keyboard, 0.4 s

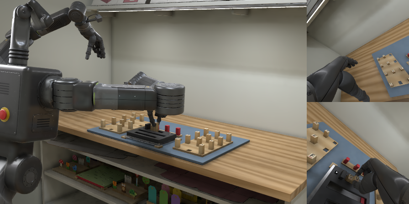R 21 391 1514, 5 100 4, 68 -6 73, 4, tips 16 33 124, 16 58 125, 6 45 62, -11 43 56, -22 42 51. L -266 121 1676, 0 100 0, -47 0 -88, 96, tips 15 12 123, 21 -106 124, 4 -106 125, -13 -107 122, -28 -104 102. Base. Camera 466, 0 19 98, 100 -2 0

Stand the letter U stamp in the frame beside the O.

R> a1 f13 w1 x4
